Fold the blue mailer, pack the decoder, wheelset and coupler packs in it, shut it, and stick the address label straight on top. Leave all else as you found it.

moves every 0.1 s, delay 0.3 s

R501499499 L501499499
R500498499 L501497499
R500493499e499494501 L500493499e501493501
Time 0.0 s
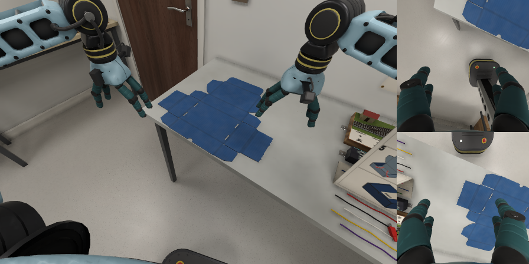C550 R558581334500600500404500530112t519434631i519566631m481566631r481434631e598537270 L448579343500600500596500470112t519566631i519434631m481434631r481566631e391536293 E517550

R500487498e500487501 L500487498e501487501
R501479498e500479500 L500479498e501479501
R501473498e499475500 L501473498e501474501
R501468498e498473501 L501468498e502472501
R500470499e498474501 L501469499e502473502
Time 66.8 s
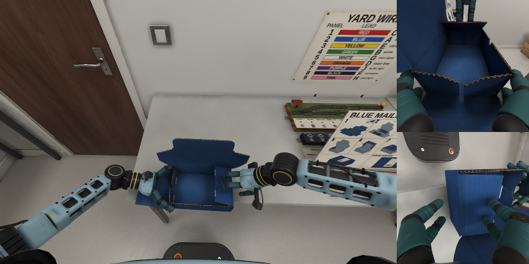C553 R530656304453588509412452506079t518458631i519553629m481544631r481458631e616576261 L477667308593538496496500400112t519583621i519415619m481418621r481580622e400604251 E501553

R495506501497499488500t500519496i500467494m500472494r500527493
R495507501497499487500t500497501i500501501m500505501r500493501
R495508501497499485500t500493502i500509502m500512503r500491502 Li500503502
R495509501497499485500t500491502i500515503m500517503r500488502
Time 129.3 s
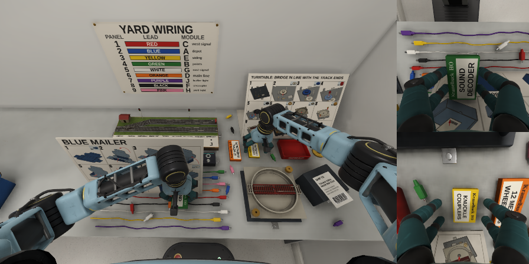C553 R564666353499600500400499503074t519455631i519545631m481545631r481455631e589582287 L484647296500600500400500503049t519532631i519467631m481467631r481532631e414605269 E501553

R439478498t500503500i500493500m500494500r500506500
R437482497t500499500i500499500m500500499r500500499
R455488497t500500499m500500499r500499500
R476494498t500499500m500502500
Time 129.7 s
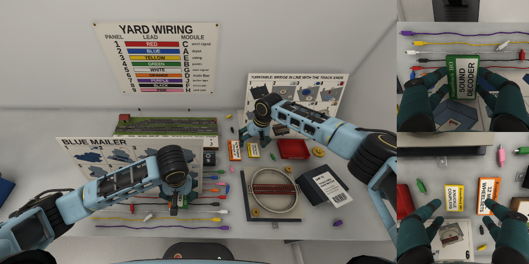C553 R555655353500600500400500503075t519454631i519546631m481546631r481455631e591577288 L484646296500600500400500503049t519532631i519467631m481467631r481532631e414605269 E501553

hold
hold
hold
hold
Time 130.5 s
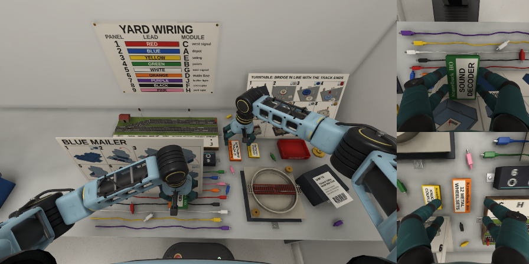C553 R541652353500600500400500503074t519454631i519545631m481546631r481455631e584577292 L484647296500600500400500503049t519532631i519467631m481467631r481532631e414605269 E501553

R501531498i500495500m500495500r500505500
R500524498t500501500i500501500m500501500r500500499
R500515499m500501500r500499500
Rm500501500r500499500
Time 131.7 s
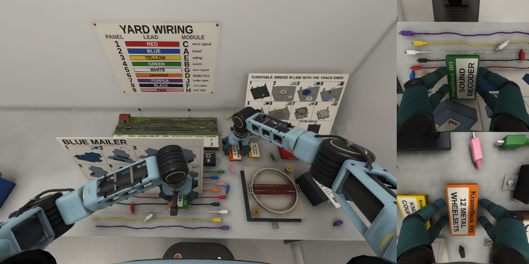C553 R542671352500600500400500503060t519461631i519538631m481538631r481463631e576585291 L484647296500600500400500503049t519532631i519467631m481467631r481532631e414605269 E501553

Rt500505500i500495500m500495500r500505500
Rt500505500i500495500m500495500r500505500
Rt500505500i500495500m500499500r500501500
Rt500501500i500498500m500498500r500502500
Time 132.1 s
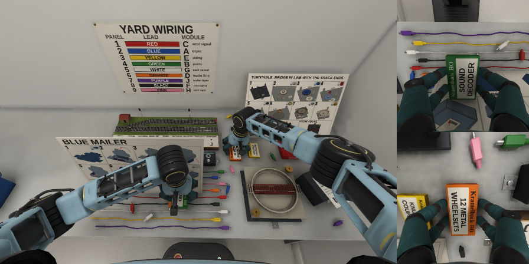C553 R542671352500600500400500503051t519466631i519533631m481533631r481467631e576585291 L484647296500600500400500503049t519532631i519467631m481467631r481532631e414605269 E501553

Rt500505499i500492499m500491499r500509499
Rt500509498i500485497m500485497r500515497
Rt500511498i500482496m500481496r500519496
hold
Rt500510498
Rr500517496
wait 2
R500486499e507491503
R500471499
R500458500
R501454499
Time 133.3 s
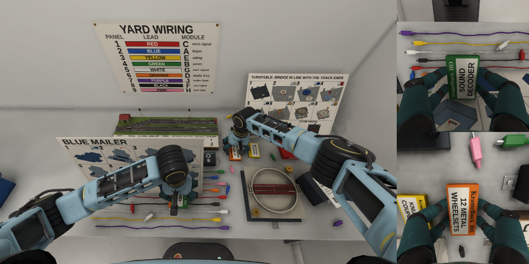C553 R542671352500600500400500503045t519469631i519530631m481530631r481469631e576585291 L484647296500600500400500503049t519532631i519467631m481467631r481532631e414605269 E501553

R500453496
R500456490
R499464474
R499473458
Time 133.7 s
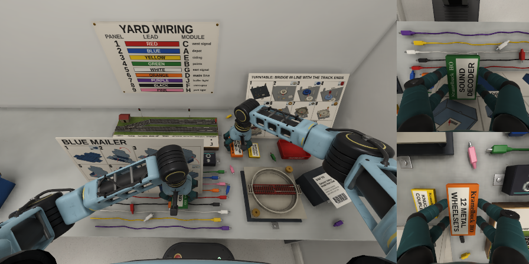C553 R541660352500600500400500503045t519469631i519530631m481530631r481469631e582580291 L484646296500600500400500503049t519532631i519467631m481467631r481532631e414605269 E501553

R499484444
R499492438e532496479
R499497437
R498500437
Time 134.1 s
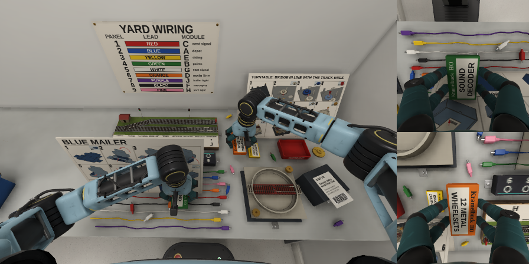C553 R541647345500600501400500503045t519469631i519530631m481530631r481469631e591575289 L484646296500600500400500503049t519532631i519467631m481467631r481532631e414605269 E501553

R498501437
R498501437
R498501436
R498501440499499500500
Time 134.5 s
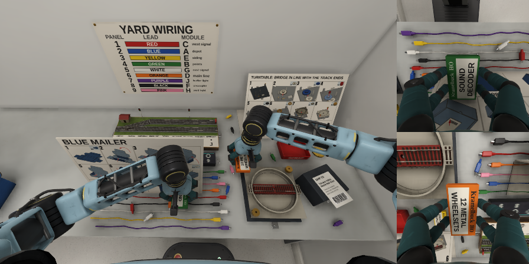C553 R541646325500600501400500503045t519469631i519530631m481530631r481469631e602575281 L484647296500600500400500503049t519532631i519467631m481467631r481532631e414605269 E501553

R498500457
hold
hold
hold
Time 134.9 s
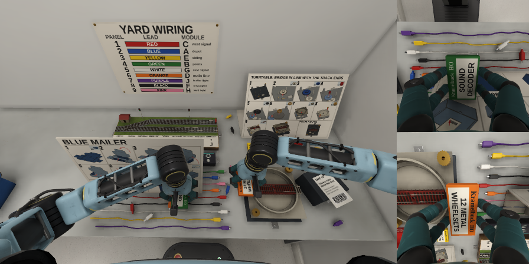C553 R540646304500600501400500503045t519469631i519530631m481530631r481469631e608575273 L484647296500600500400500503049t519532631i519467631m481467631r481532631e414605269 E501553

hold
hold
B499504500
B495515499
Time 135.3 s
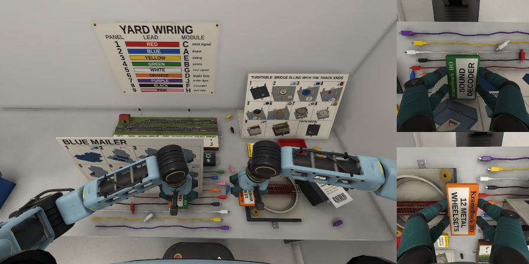C553 R539646299500600500400500502045t519469631i519530631m481530631r481469631e609576272 L484647296500600500400500503049t519532631i519467631m481467631r481532631e414605269 E501553

B489530499
B485543498
B483549498
B483547498
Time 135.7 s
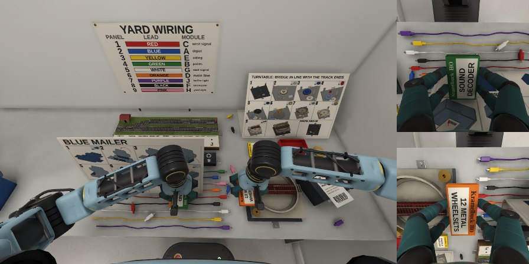C553 R539647298499600500400499502045t519469631i519530631m481530631r481469631e607576271 L483647296499600500400499503049t519532631i519467631m481467631r481532631e412605268 E501553

B486538499
B492524499
B497510499
B500505500
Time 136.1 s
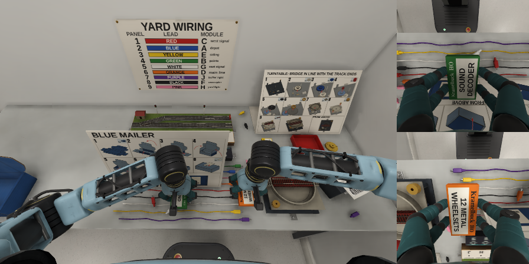C553 R540646299500600500400500502045t519469631i519530631m481530631r481469631e611576273 L484647296500600500400500503049t519532631i519467631m481467631r481532631e415605269 E501553

B500508500
B499515500
B498522500
B498528501
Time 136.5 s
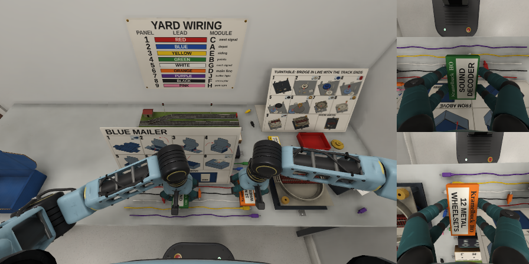C553 R540647299500600500400500502045t519469631i519530631m481530631r481469631e610576272 L485647296500600500400500503049t519532631i519467631m481467631r481532631e414605269 E501553

B497534500
B497539500
B497544500
B497548500
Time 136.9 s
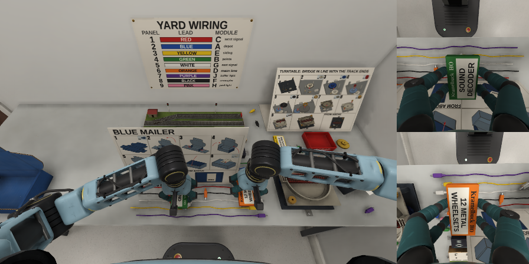C553 R539646299500600500400500502045t519469631i519530631m481530631r481469631e609576272 L484647296500600500400500503049t519532631i519467631m481467631r481532631e413605269 E501553

B496552500
B495556501
B495561501
B495564500
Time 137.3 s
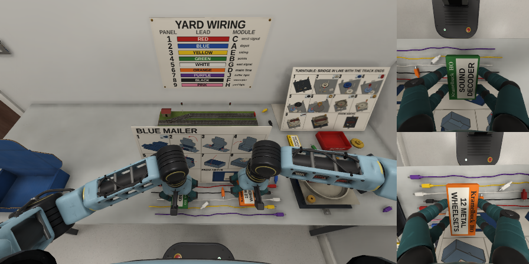C553 R539647299500600500400500502045t519469631i519530631m481530631r481469631e608576272 L484647296500600500400500503049t519532631i519467631m481467631r481532631e413605269 E501553

B495566500
B495568500
B495571500
B495572500
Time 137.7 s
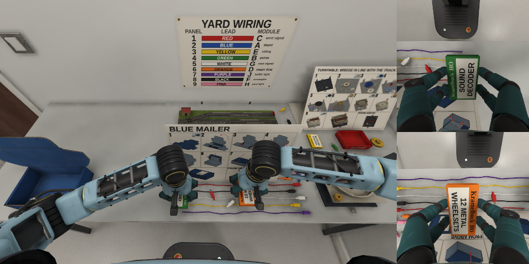C553 R539646299500600500400500502045t519469631i519530631m481530631r481469631e609576272 L484647296500600500400500503049t519532631i519467631m481467631r481532631e413605269 E501553

B495573501
B495573501
B494573500
B494572500
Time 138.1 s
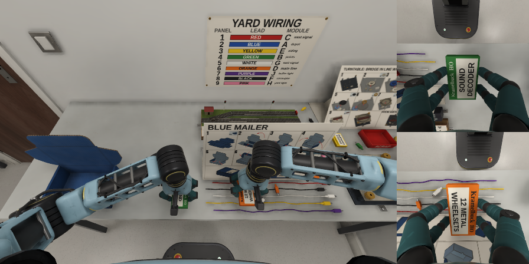C553 R539646299500600500400500502045t519469631i519530631m481530631r481469631e609576272 L484647296500600500400500503049t519532631i519467631m481467631r481532631e414605269 E501553

B495571500
B495570501
B495568501
B495565500
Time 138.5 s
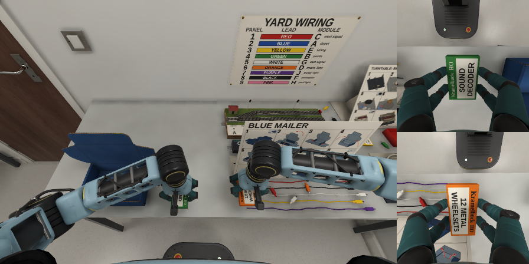C553 R540646299500600500400500502045t519469631i519530631m481530631r481469631e609576272 L484647296500600500400500503049t519532631i519467631m481467631r481532631e414605269 E501553

B496562500
B496558500
B496554500
R501500499 B496550500
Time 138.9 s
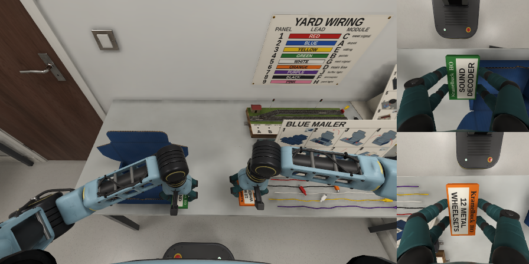C553 R540646299500600500400500502045t519469631i519530631m481530631r481469631e610576272 L484647296500600500400500503049t519532631i519467631m481467631r481532631e414605269 E501553

B496546500
B497541500
B497536501
B498531501
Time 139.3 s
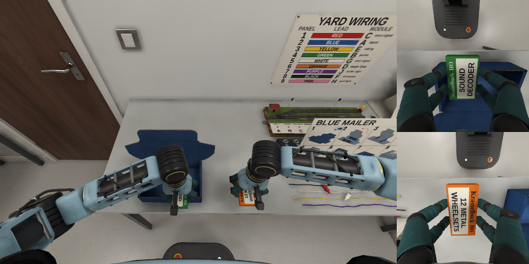C553 R540646299500600500400500502045t519469631i519530631m481530631r481469631e610576272 L484647296500600500400500503049t519532631i519467631m481467631r481532631e414605269 E501553

B498525500
B499519500
B499513500
B499507500
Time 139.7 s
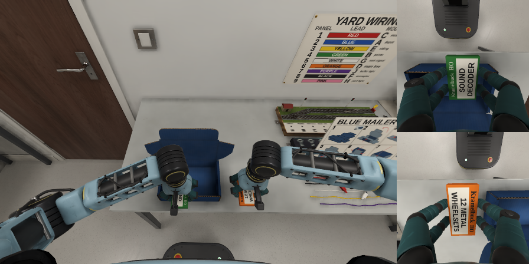C553 R540646299500600500400500502045t519469631i519530631m481530631r481469631e610576272 L484647296500600500400500503049t519532631i519467631m481467631r481532631e415605269 E501553

hold
hold
hold
hold
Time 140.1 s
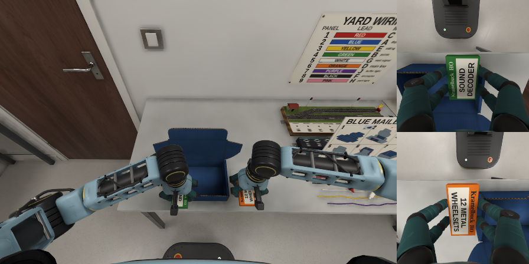C553 R540646299500600500400500502045t519469631i519530631m481530631r481469631e610576272 L484647296500600500400500503049t519532631i519467631m481467631r481532631e415605269 E501553

hold
L504499518
L510500538
L514507555
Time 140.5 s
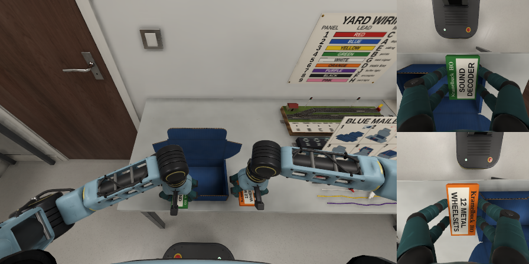C553 R539647299500600500400500502045t519469631i519530631m481530631r481469631e609576272 L484647296500600500400500503049t519532631i519467631m481467631r481532631e414605269 E501553

L515517556
L509535539
L503549517
L499548503
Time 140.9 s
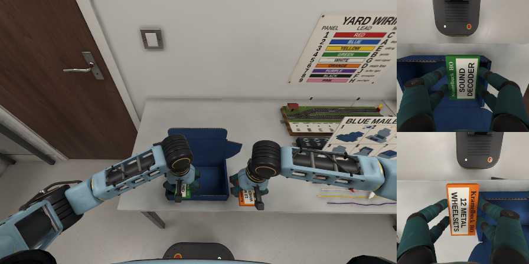C553 R540646299500600500400500502045t519469631i519530631m481530631r481469631e609576272 L487647306500600500400500503049t519532631i519467631m481467631r481532631e419604274 E501553

L498537499
L498527499
L499522500501500499500
L500515499
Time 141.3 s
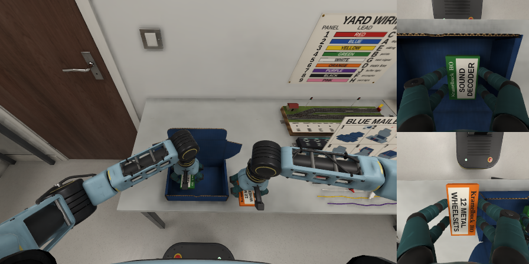C553 R539646298500600500400500502045t519469631i519530631m481530631r481469631e609576271 L489661316499600499400499503049t519532631i519467631m481467631r481532631e424605276 E501553

hold
L499502498
hold
L499500499
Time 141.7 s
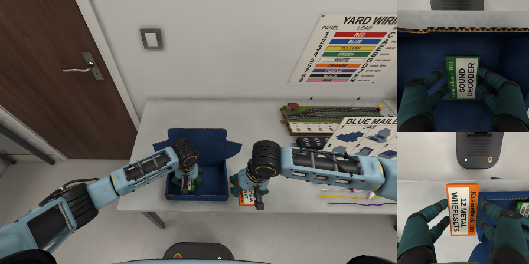C553 R539647299500600500400500502045t519469631i519530631m481530631r481469631e609576272 L489670316500600500400500503049t519532631i519467631m481467631r481532631e425606275 E501553

hold
Lt500495499i500508499m500508499r500491498
Lt500501500i500499500m500501500r500499500
Lt500502500i500498500m500498500r500502500
Lt500504500i500496500m500496500r500504500
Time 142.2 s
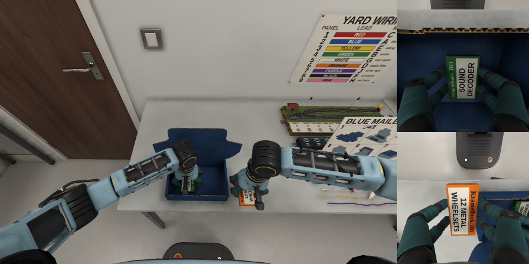C553 R539646299500600500400500502045t519469631i519530631m481530631r481469631e609576272 L489670316500600500400500503049t519532631i519467631m481467631r481532631e425606274 E501553

Lt500507500i500493500m500493500r500508500
Lt500507500m500493500
Lt500504500i500496500m500496500r500505500
Li500499500r500502500
L499492499
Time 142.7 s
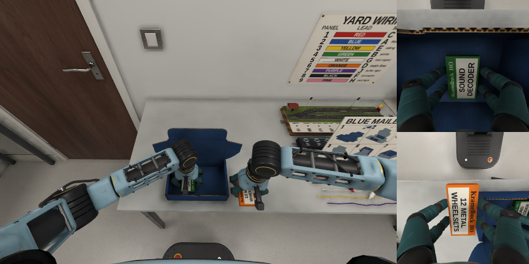C553 R539646299500600500400500502045t519469631i519530631m481530631r481469631e609576272 L489670316500600500400500503061t519538631i519461631m481461631r481538631e425606274 E501553

L499479498
L500462496
L502446493
L492445486
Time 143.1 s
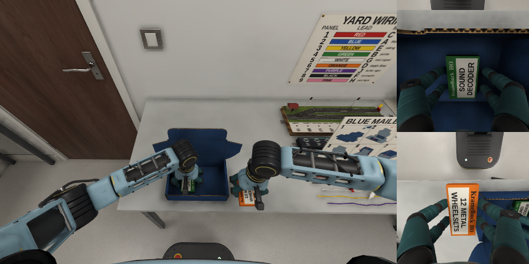C553 R539646299500600500400500502045t519469631i519530631m481530631r481469631e609576272 L489669316500600500400500503066t519541631i519459631m481459631r481541631e425606274 E501553

L473456477
L453472470
L441485467
L437492467
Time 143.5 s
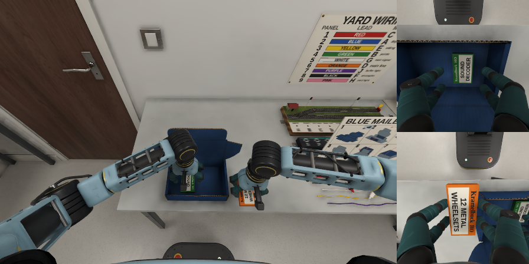C553 R539647298500600500400500502045t519469631i519530631m481530631r481469631e609576272 L488652313501600501400501503066t519541631i519459631m481459631r481541631e422604276 E501553

L437496469
R489500505 L437498471
R470501514 L437500473
R452502523 L448500478
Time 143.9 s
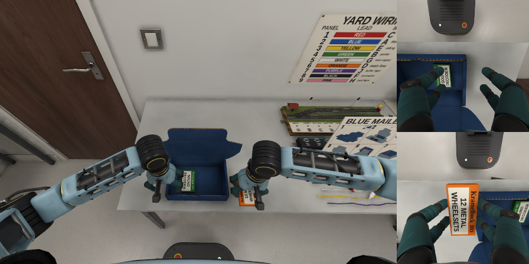C553 R540646299500600500400500502045t519469631i519530631m481530631r481469631e610576272 L469647303501600501400501502066t519541631i519459631m481459631r481541631e405601267 E501553

R441503527 L467500486
R438503529
R439503529
R450502523
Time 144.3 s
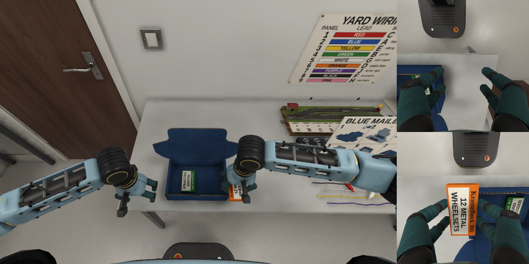C553 R529647304500600500400500502045t519469631i519530631m481530631r481469631e603579278 L450647295501600501400501503066t519541631i519459631m481459631r481541631e386588255 E501553

R470500513
hold
R498499500
hold
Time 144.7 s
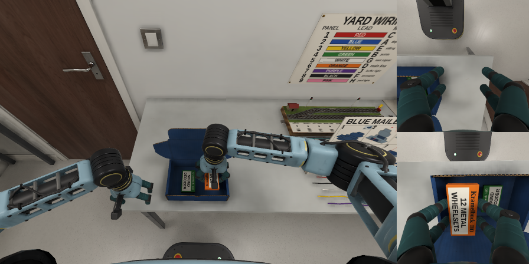C553 R510649313501600499400501502045t519469631i519530631m481530631r481469631e583584288 L448647294500600500400500503066t519541631i519459631m481459631r481541631e383585253 E501553

hold
hold
hold
R500523502
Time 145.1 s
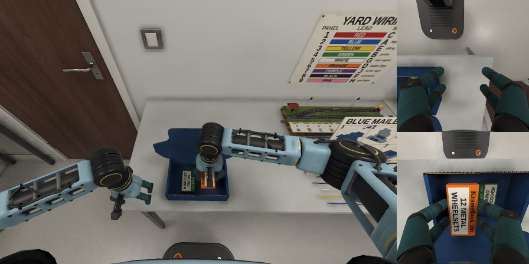C553 R508648314500600500400500502045t519469631i519530631m481530631r481469631e580584290 L448647294500600500400500503066t519541631i519459631m481459631r481541631e383585253 E501553

R500545504
R501553504e487515495
R501545502
R501534501
R501527499
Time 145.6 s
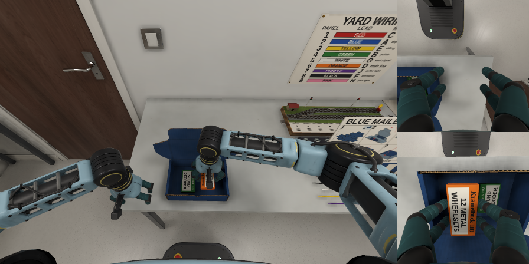C553 R508655315500600500400500502045t519469631i519530631m481530631r481469631e579586289 L448647294500600500400500503066t519541631i519459631m481459631r481541631e383585253 E501553

R501517499
hold
hold
hold
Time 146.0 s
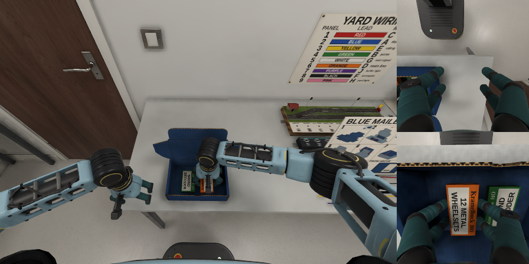C553 R508669316500600500400500502045t519469631i519530631m481530631r481469631e575590287 L448647294500600500400500503066t519541631i519459631m481459631r481541631e383585253 E501553

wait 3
R502500499
hold
Rt500509499m500482495
hold
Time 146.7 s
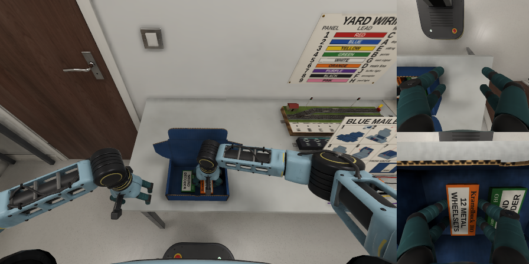C553 R508671316500600500400500502045t519469631i519530631m481530631r481469631e575591287 L448647294500600500400500503066t519541631i519459631m481459631r481541631e384585253 E501553

hold
Rt500505499i500491498m500491498r500509498
Rt500500499i500501500m500501500r500501500
Rt500498500i500502500m500502500r500498500
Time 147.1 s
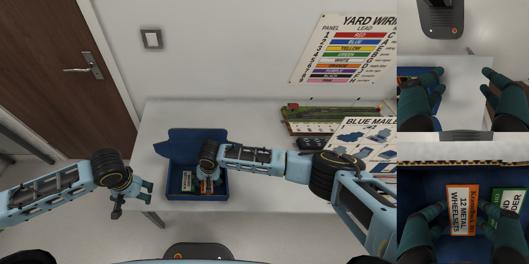C553 R508671316500600500400500502045t519469631i519531631m481531631r481469631e575591287 L448647294500600500400500503066t519541631i519459631m481459631r481541631e384585253 E501553

Rt500496500i500504500m500504500r500496500
Rt500493500i500507500m500507500r500492500
Rt500494500i500508500m500507500r500492500
Ri500508500m500504500r500493500
Rt500499500r500497500
R501494499r500501500
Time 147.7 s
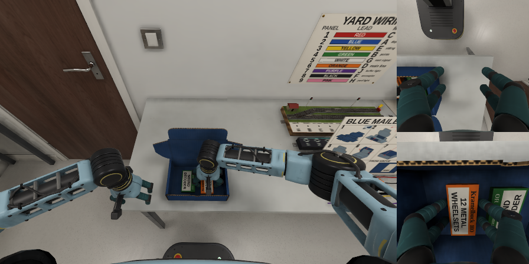C553 R508671316500600500400500502056t519463631i519535631m481536631r481464631e575591287 L448647294500600500400500503066t519541631i519459631m481459631r481541631e383585253 E501553

R502484499i500500499
R500468497t500499500i500499500m500501500r500501500
R495451495i500498500
R502444490i500500501m500502500r500499500
